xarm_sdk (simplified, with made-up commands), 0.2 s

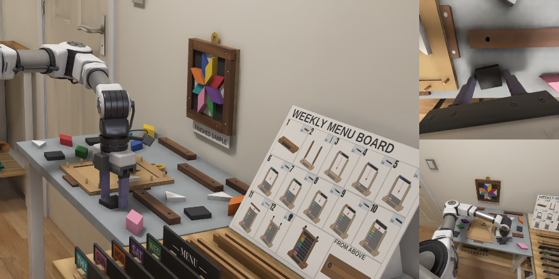R 579 -150 17, 0 0 -100, 40 -91 0, 62. Base. Camera 294 -1666 598, 31 91 -27, 95 -31 4
arm.set_servo_cartesian([579.0, -149.8, 16.7, -179.8, -0.2, 23.9])
arm.set_gripper_position(478)
base.move(0.0, 0.0, 0.0)

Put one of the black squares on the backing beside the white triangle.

arm.set_servo_cartesian([578.8, -149.9, 16.9, -179.8, -0.2, 23.9])
arm.set_gripper_position(339)
base.move(-0.2, 0.2, 0.0)
